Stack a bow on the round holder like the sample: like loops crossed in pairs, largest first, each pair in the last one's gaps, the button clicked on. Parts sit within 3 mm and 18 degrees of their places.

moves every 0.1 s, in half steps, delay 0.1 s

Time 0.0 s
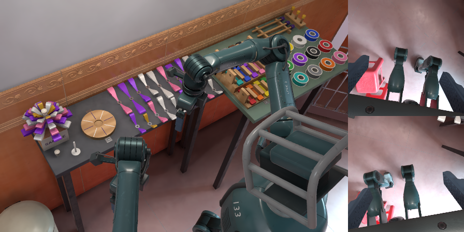C552 R538733426500600500546500589110e602689464 L497729354501600500545500589110e502686281

hold
B503501497
B512503488
B525505477
B537508465
B548510456
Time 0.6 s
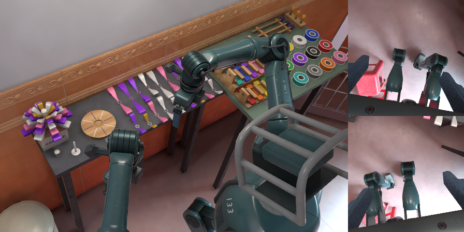C552 R535733431500600501550500587110e601689465 L491728361500600500549500587110e495686285

B556511448
B561511443
B563511441
B563511441
B561511443
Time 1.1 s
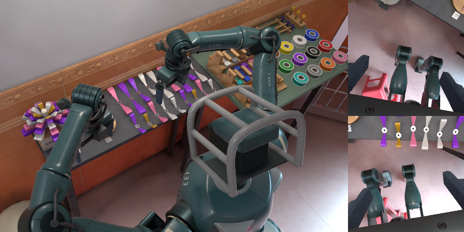C552 R524733453500600501567500575110e596689473 L467729393501600500566500575110e457686317

B555511447
B547509454
B539508463
B528506474
B515503486
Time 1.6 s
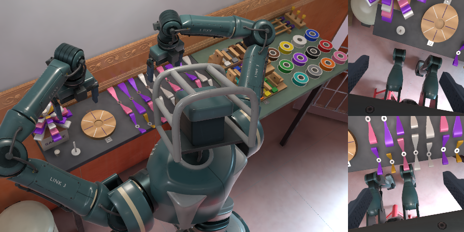C552 R518733473500600500578500562110e593689481 L452729425501600499578500563110e428686353

hold
hold
hold
hold
hold
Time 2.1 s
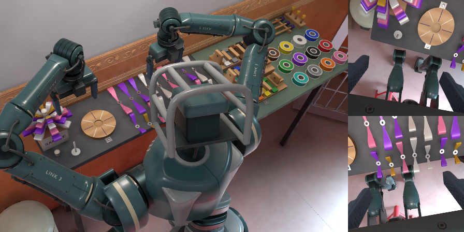C552 R519733475500600501579500561110e592689482 L451729427501600500579500562110e425686358

hold
L492518494500502500460
L482540490500504500460
L475568487500506500460
L470588487500506500460e473540479
L475606487500506500460e474544482
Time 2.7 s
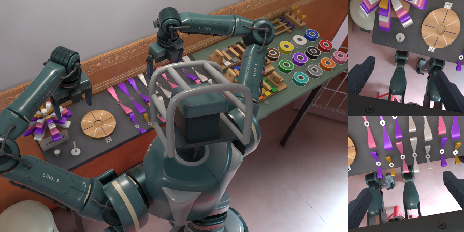C552 R518733475500600501579500561110e592689482 L448737425500600500580500560088e421691356

L481612492502504501460e476544488
L491610496502502501460e481542499
L497598498500500500461e485536507
L498572499e490526508
L500548500
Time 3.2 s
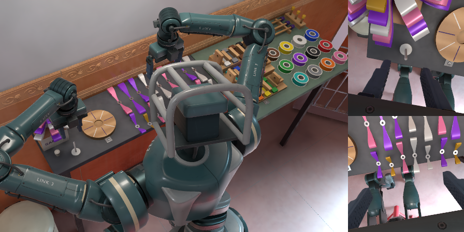C552 R518733475500600501579500561110e592689482 L444765423500600500582500557043e416702354

L500524500
hold
hold
hold
hold
L504516498
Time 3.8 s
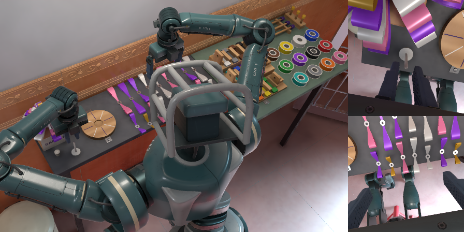C552 R518733475500600501579500561110e592689482 L444772423500600500582500557022e415704355

L506532495
L503536495
L501530498
L500520500
L500510500500502500485
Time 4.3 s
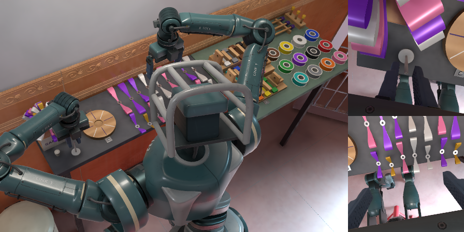C552 R518733475500600501579500561110e592689482 L444779422500600500582500557022e414707356

hold
hold
hold
L500496500500500500497
L500480500
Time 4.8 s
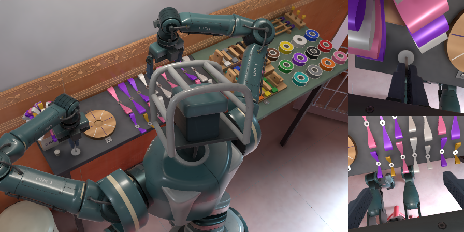C552 R518733475500600501579500561110e592689482 L444780422500600500582500557005e414708356

L504462505
L516456526500500500507e513472524
L531460553
L544478580
L553498596
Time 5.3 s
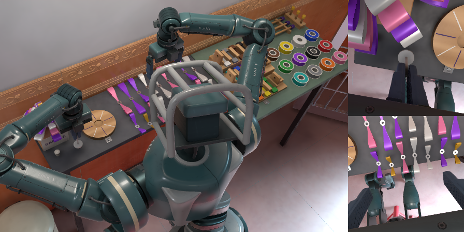C552 R518733475500600501579500561110e592689482 L448771428500600500582500557005e416703361

L554508594
L548508585e542500586
L536506564e535498561
L523502540
L511500520
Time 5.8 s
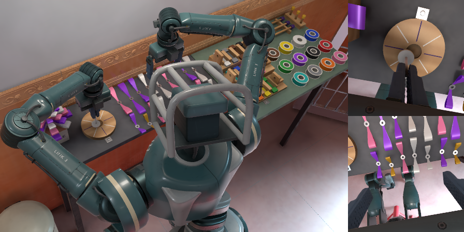C552 R519733475500600501579500561110e592689482 L460772451500600499582501557005e426702385

hold
hold
L500500500
L500502500
L500506500
L497510500
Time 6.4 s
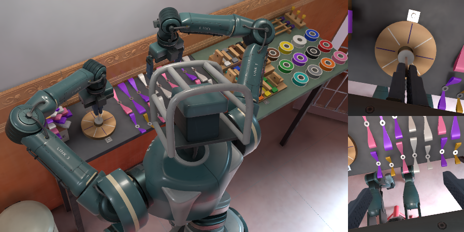C552 R518733475500600501579500561110e592689482 L461772453500600500582500557005e427702388

L497510500
L497510500
L497510500
L500510500
L500510500
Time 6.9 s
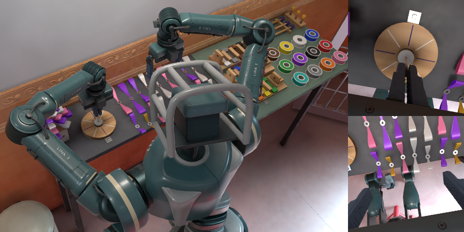C552 R518733475500600501579500561110e592689482 L461775453500600500582500557005e427704388

L500510500
L500508500
hold
L500502500
L500504500
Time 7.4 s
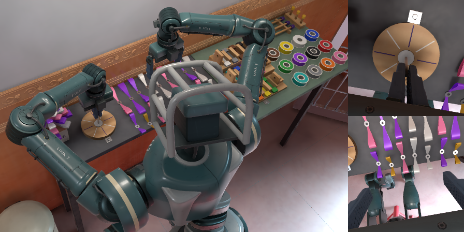C552 R518733475500600501579500561110e592689482 L461777453500600500582500557005e427705388

hold
hold
L500500500
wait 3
R488518506500506500460 L500500500500500500511
R472538515500512500460 L500498500
R456562525500518500460 L500482500
R443580533500524500460 L500460497500500500520
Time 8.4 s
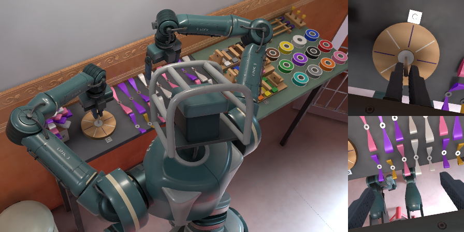C552 R516737476500600501582500557097e590690483 L461777453500600500582500557015e427705389

R434592539500528500460e437520517 L491440484
R430598541500528500460e431524515 L480430466
R428600540500528500460e426532514 L462444436
R432600538500528503461e429540514 L450468411
R444602531502522501500e440544512 L444480399
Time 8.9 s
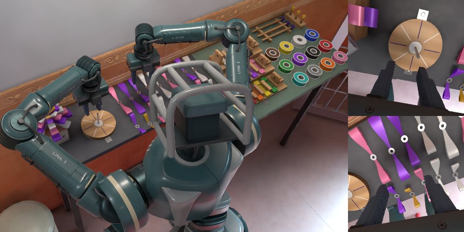C552 R499761486501600500593499536052e573697487 L457763446500600500582500557035e424699379

R461596521502516501500e451544510 L442482398
R479578512e470536508 L442484398
R491554506e487524505 L441486395
R499528502 L441484395
L442484398
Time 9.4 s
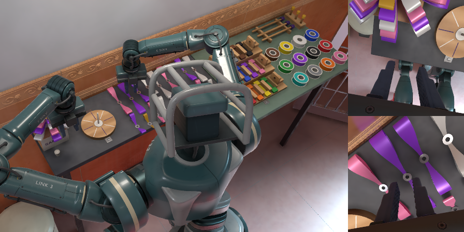C552 R490783490501600500597500525022e561707490 L442758418500600501582500557035e415702348

R500500500500502500500 L448486407
L454488419
L465490439e510526436
L474494457
L488498479
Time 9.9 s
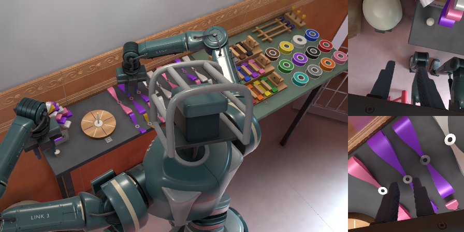C552 R489785490500600500597500524022e561707490 L429754395501600501582499557035e416712322

L495500494
hold
L500500500500498500500
L500500500
hold
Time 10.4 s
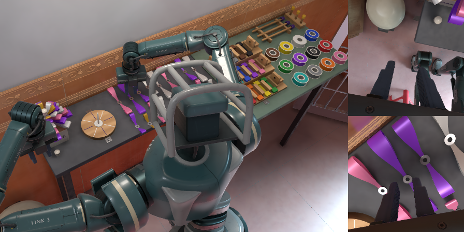C552 R490785490500600500597500524022e561707490 L428754393500600500582500557035e417713320

hold
R501504498
R501508498500498500500
R503512500
R503512500500498500500
R501512498
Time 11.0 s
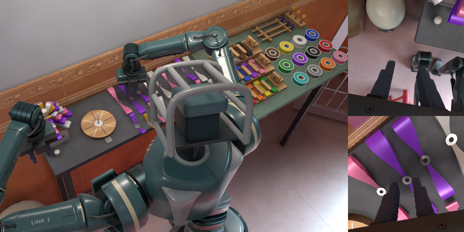C552 R490786490500600500597500525022e561708490 L428753393501600500582500557035e417713320

R501512498500498500500
R501512498
R501512498500498500500
R501512498
R500512500
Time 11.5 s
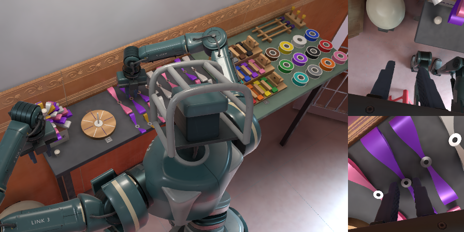C552 R490790490500600500596500527022e561709490 L428753393500600500582500557035e417713320

R500512500
R500510500
R500508500
R500506500
R500504500
